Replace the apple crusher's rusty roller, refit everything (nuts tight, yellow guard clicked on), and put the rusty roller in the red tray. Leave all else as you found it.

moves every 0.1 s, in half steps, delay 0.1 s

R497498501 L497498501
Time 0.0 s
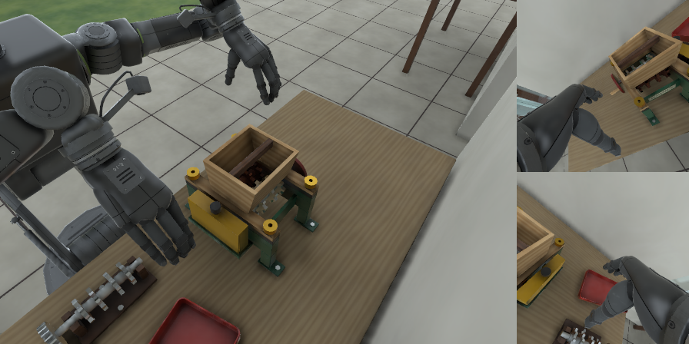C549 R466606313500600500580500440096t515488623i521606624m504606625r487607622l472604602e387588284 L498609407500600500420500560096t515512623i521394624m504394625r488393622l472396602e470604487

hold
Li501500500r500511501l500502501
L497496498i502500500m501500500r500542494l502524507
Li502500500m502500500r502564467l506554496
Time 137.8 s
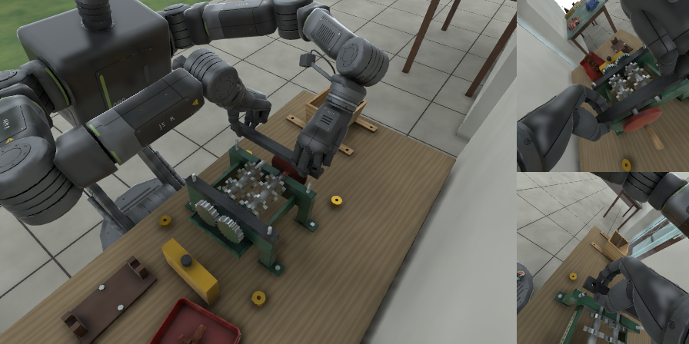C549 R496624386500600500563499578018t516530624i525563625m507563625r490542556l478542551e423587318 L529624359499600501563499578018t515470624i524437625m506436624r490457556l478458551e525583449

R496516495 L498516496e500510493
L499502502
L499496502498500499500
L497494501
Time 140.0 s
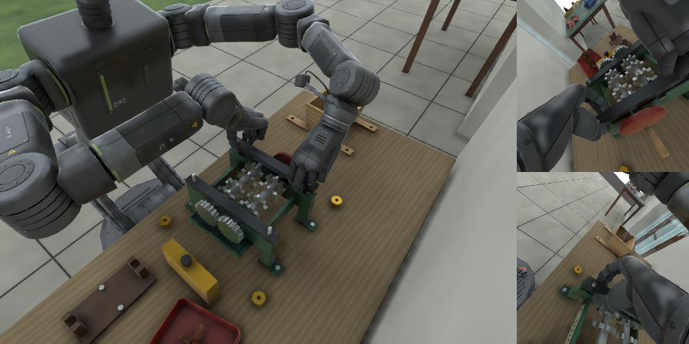C549 R496634386500600500563500578018t516530624i525563625m507563625r489543556l478542551e423593317 L529633359500600500563500578018t515470624i524437625m506436624r490457556l478458551e527588450

R496516502 L497514501
R496508502 L497508501
R496502502
hold
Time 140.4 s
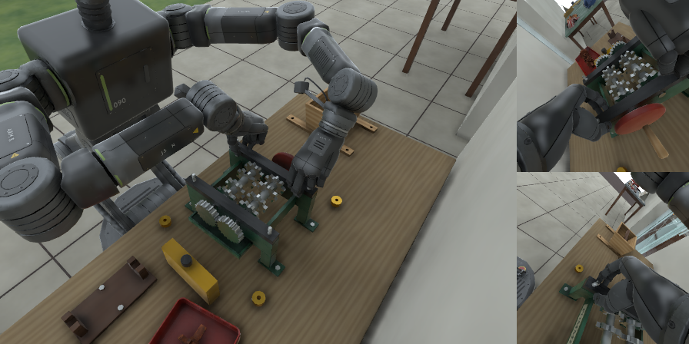C549 R496636386500600500563500578018t516530624i525563625m507563625r489543556l478542551e423594317 L529636359500600500563500578018t515470624i524437625m506436624r489457556l478458551e527589450

hold
Rt502516495i498492497m499493497 Lt502485496i499508498m500507498
Rt500499500i500499500m500499500 Lt499500500i500501500m500501500
Ri500501500m500501500 Lt500501500i500499500m500499500
R497498501t500499500i500502500m500502500 Lt500501500i500498500m500498500
Rt500499500i500502500m500502500 L499498502t500501500i500498500
R498496499t501498500i500503500m500503500 L499492502t500502500i500497500m500498500
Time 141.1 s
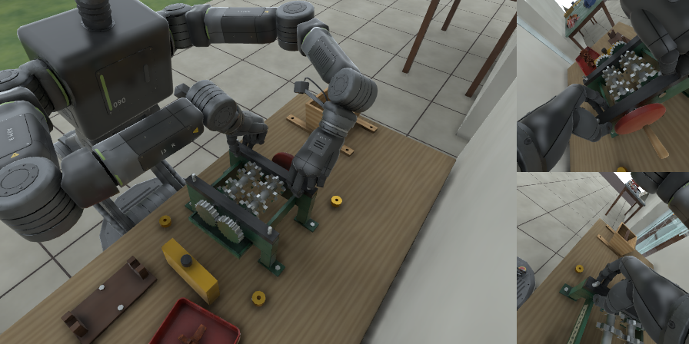C549 R496636386500600500563500578023t516528624i524565626m507565625r489543556l478542551e423594317 L529636359500600500562500578023t515472624i524434625m506434625r490457556l478458551e527589450

R497484501t500492500i500507500m500507500r500498503l500499501 L499470502t500507500i500495500m500494500r500502504l500501503e495482497
R497468501t500494500r500499503l501497503 L499444504t500506500r500501503e493470500
R497452501499502497500t499496500i499504500m499504500r500498507l501498505 L504428522500490500500t500504500m500497500r500502507l501502506e498462521
R496442499 L515428546500478500500r500500504l500501503e505464554
